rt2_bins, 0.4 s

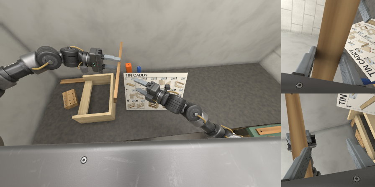R 442 2 326, 60 79 -11, -5 -10 -99, 70. L 520 99 405, 1 -98 -22, 0 22 -98, 44. Base. Camera 120 -3 764, 53 -2 -85, -3 -100 0

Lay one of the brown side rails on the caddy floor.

0 107 153 144 144 120 113 93 112 129 93 94 126 128 175 128 128 128
